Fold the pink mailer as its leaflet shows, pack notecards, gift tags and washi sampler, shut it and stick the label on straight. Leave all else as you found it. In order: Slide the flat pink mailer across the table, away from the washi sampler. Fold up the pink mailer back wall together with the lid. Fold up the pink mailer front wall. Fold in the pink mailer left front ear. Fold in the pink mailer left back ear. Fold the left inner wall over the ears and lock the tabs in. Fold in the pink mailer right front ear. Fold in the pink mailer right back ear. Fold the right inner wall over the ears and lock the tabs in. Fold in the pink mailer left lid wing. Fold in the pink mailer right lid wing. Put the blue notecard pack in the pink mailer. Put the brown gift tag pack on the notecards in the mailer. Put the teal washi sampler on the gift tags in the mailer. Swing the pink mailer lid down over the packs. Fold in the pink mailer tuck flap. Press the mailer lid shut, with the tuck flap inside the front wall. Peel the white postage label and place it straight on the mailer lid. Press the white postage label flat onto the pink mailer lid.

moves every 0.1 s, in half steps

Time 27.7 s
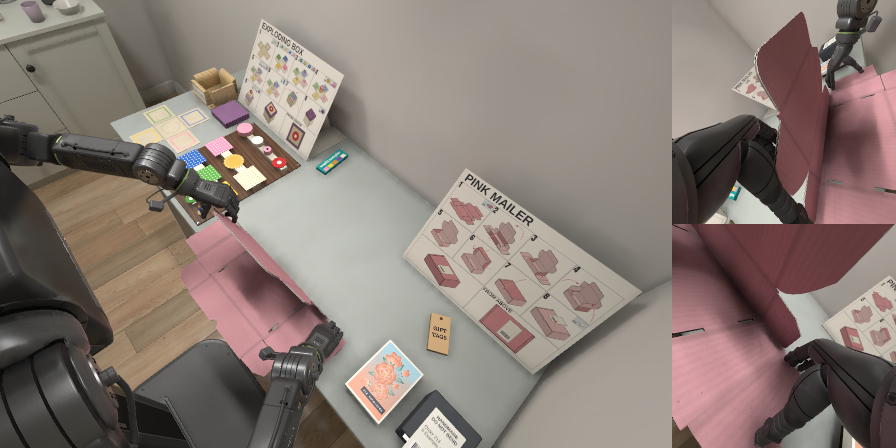C555 R499710303503600503549496587080t510489603i518589604m504590606r489590602l476588586e470643213 L441676368520598498403520513057t511526595i518446606m504465596r491464595l480459588e338630381

Rt512507502m496502500 L485520487498514502500i500502500m500496505
Rt512506501 Li500504499m500497502
Rt512505501 Li500505499m500499500
Rt513504501 L506502502i500505499m500500498
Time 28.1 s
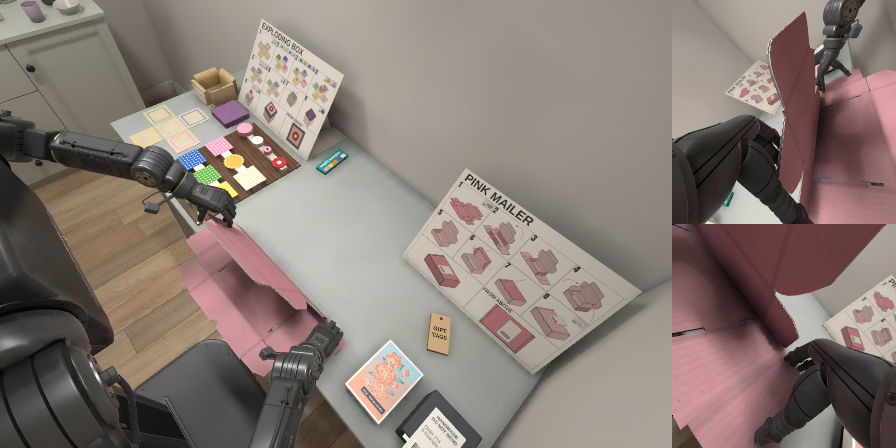C555 R499710303502600502548497588080t511489603i518589604m504591605r489590602l476588586e470643213 L439677367520598497403520517058t511526595i518448605m504462598r491464595l480459588e336628382

Rt513503500 L504502502
Rm495501501 L491510489500504502500i500503499
Rt513504500 L470524470500510504500i500501499
Rt514504500 L459542457502520506500i500499499
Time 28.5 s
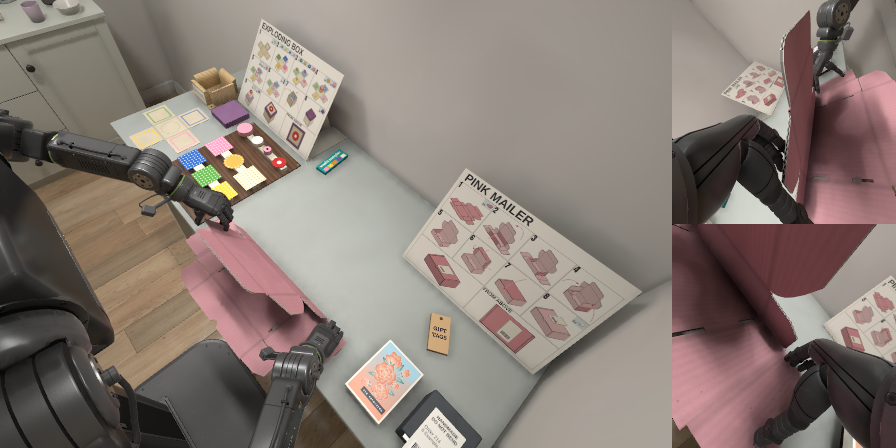C555 R499710303503600503548496588080t511488602i518589604m504590605r489590602l476588586e470643213 L436679365519598496404519520057t511526595i518450605m504462597r491464595l480459588e335627382

Rt512504501 L457556453501526508500i500497500
L468560462503530510500i500496500
Rt506505502 L484558471503528510500i501495501
L495542484501522508500i501496502
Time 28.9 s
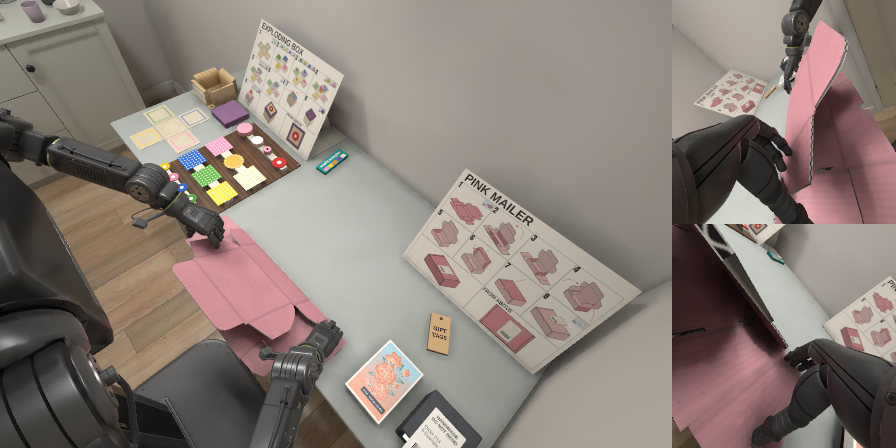C555 R499710303503600503548496587080t513488602i518589604m503590605r489590602l476588586e470643213 L431689358513599496407514535059t511526595i518446605m504462597r491464595l480459588e335627382

Rt503505501m496501502 Li501500501
Rt504505501 L508492505498494500500i500503501
Rt503506501 L513462515498476496500i500504500
Rt504506501 L523438523499462492500i499505500
